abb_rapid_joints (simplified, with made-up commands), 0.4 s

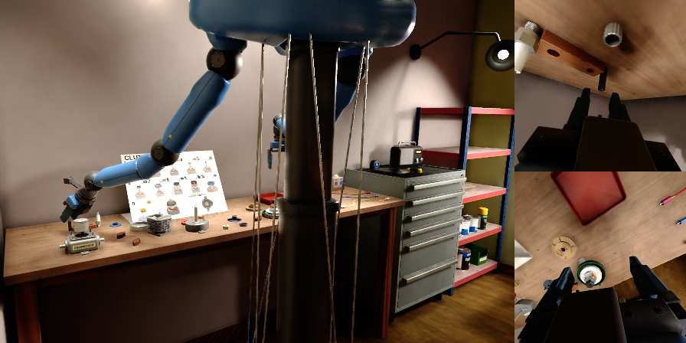R joints -8 37 73 0 -110 8, 636 -142 215, 0 0 -100, 0 -100 0, 94. L joints 61 31 44 13 -31 162, 432 786 59, 44 55 -71, -78 63 0, 34. Torso joints 825. Base. Camera -1098 384 464, 96 -23 -15, -23 -97 1
T_ROB_R: MoveAbsJ [-7.6,37.4,72.8,0.0,-110.2,7.6], v10, fine, tool0;
T_ROB_R: g_MoveTo 94.0;
T_ROB_L: MoveAbsJ [60.5,30.9,43.7,13.1,-30.5,162.0], v10, fine, tool0;
T_ROB_L: g_MoveTo 33.7;
Set_torso [825.1];
Set_base [0.0,0.0,0.0];

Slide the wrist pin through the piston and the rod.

T_ROB_L: MoveAbsJ [60.5,32.3,38.9,14.5,-27.2,160.4], v50, fine, tool0;
T_ROB_L: g_MoveTo 29.1;
Set_base [0.0,0.1,0.0];
